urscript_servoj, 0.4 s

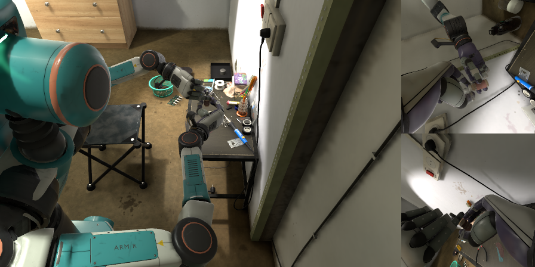R joints 92 -9 -98 86 156 29 4, 492 418 627, -26 96 -4, 96 26 -7, 25, tips 15 27 122, 24 67 123, 6 67 123, -9 31 78, -18 32 70. L joints -19 44 60 129 -73 48 68, 488 425 658, 90 18 -40, -21 98 -3, 0, tips 15 -38 122, 16 -67 123, 7 -32 71, -8 -29 65, -17 -31 57. Torso joints 21. Camera 486 -317 1223, -2 70 -72, 100 2 0
servoj([1.6035, -0.1627, -1.7026, 1.4949, 2.7205, 0.5120, 0.0688]) # right
rq_move(185) # right
set_thumb([0.015, 0.027, 0.122]) # right
set_index([0.024, 0.067, 0.123]) # right
set_middle([0.006, 0.067, 0.123]) # right
set_ring([-0.009, 0.031, 0.078]) # right
set_little([-0.018, 0.032, 0.070]) # right
servoj([-0.3395, 0.7766, 1.0480, 2.2579, -1.2673, 0.8455, 1.1878]) # left
rq_move(255) # left
set_thumb([0.015, -0.038, 0.122]) # left
set_index([0.016, -0.067, 0.123]) # left
set_middle([0.007, -0.032, 0.071]) # left
set_ring([-0.008, -0.029, 0.065]) # left
set_little([-0.017, -0.031, 0.057]) # left
set_torso([0.021])

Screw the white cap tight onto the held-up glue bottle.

servoj([1.4752, -0.1607, -1.6259, 1.4631, 2.5516, 0.4608, 0.1197]) # right
rq_move(204) # right
set_thumb([0.015, 0.031, 0.122]) # right
set_index([0.024, 0.064, 0.123]) # right
set_middle([0.006, 0.063, 0.123]) # right
set_little([-0.018, 0.033, 0.070]) # right
servoj([-0.3397, 0.7764, 1.0489, 2.2582, -1.2670, 0.8460, 1.1879]) # left
set_thumb([0.016, -0.043, 0.120]) # left
set_index([0.016, -0.062, 0.122]) # left
set_middle([0.007, -0.032, 0.072]) # left
set_ring([-0.008, -0.029, 0.064]) # left
set_little([-0.016, -0.031, 0.057]) # left
